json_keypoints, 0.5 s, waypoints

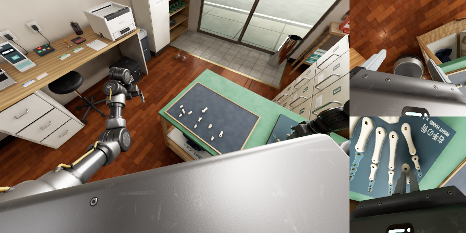R 206 -664 70, 0 1 -100, 22 97 1, 10. L 613 154 71, 0 0 -100, 0 -100 0, 110. Base. Camera 116 -14 661, 50 -10 -86, -20 -98 0
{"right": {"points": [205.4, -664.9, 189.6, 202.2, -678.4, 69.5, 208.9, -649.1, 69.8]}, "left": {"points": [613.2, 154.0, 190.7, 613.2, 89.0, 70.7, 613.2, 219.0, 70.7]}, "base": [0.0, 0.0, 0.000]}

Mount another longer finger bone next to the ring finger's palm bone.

{"right": {"points": [125.6, -774.6, 174.7, 117.2, -780.0, 54.7, 134.4, -769.6, 54.7]}, "left": {"points": [613.8, 154.2, 190.3, 613.8, 89.2, 70.3, 613.8, 219.2, 70.3]}}
